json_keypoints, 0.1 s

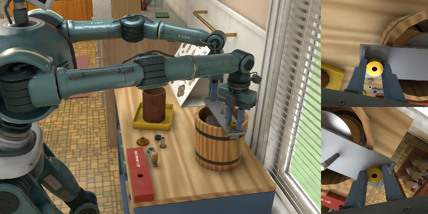R 642 -106 209, 0 0 -100, 65 -76 0, 26. L 635 103 209, 0 -1 -100, -14 -99 1, 26. Base. Camera 233 -1047 786, 16 87 -46, 98 -17 1
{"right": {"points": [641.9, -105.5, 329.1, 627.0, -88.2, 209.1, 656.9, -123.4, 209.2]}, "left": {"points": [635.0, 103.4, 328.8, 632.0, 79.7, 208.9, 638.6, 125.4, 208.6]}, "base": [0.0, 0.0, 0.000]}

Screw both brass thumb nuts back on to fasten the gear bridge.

{"right": {"points": [641.8, -105.3, 329.1, 622.1, -82.5, 209.0, 661.8, -129.0, 209.3]}, "left": {"points": [634.9, 104.8, 328.8, 631.1, 75.7, 208.9, 639.2, 132.3, 208.6]}, "base": [0.0, 0.1, 0.000]}
